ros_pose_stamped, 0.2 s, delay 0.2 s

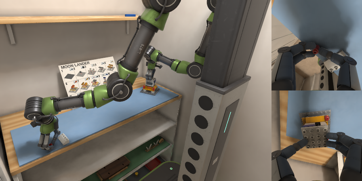R 493 -175 116, 0 0 -100, -43 90 0, 44, tips 0 -31 129, 12 30 130, -12 30 131. L 324 634 16, -11 13 -98, 64 -75 -17, 5, tips 0 12 128, 12 -11 130, -12 -10 130. Base. Camera -396 727 626, 69 -58 -44, -63 -77 3
right_pose: {position: {x: 0.4926, y: -0.1751, z: 0.1159}, orientation: {x: -0.219, y: 0.976, z: -0.001, w: 0.000}}
right_gripper: {position: 0.0437}
right_thumb: {thumb_x: 0.0000, thumb_y: -0.0308, thumb_z: 0.1291}
right_index: {index_x: 0.0115, index_y: 0.0301, index_z: 0.1302}
right_middle: {middle_x: -0.0115, middle_y: 0.0301, middle_z: 0.1305}
left_pose: {position: {x: 0.3242, y: 0.6342, z: 0.0162}, orientation: {x: -0.934, y: -0.347, z: 0.030, w: 0.082}}
left_gripper: {position: 0.0051}
left_thumb: {thumb_x: 0.0000, thumb_y: 0.0119, thumb_z: 0.1282}
left_index: {index_x: 0.0115, index_y: -0.0107, index_z: 0.1304}
left_middle: {middle_x: -0.0115, middle_y: -0.0099, middle_z: 0.1298}
base: {forward: 0.0000, left: 0.0000, turn_left: 0.000}

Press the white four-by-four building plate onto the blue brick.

right_pose: {position: {x: 0.4891, y: -0.1766, z: 0.0962}, orientation: {x: -0.219, y: 0.976, z: -0.001, w: -0.010}}
right_gripper: {position: 0.0288}
right_thumb: {thumb_x: 0.0000, thumb_y: -0.0231, thumb_z: 0.1267}
right_index: {index_x: 0.0115, index_y: 0.0248, index_z: 0.1286}
right_middle: {middle_x: -0.0115, middle_y: 0.0238, middle_z: 0.1287}
left_pose: {position: {x: 0.3243, y: 0.6341, z: 0.0164}, orientation: {x: -0.934, y: -0.347, z: 0.030, w: 0.082}}
left_gripper: {position: 0.0000}
left_thumb: {thumb_x: 0.0000, thumb_y: 0.0085, thumb_z: 0.1267}
left_index: {index_x: 0.0115, index_y: -0.0057, index_z: 0.1264}
left_middle: {middle_x: -0.0115, middle_y: -0.0054, middle_z: 0.1272}
base: {forward: 0.0000, left: 0.0001, turn_left: 0.000}
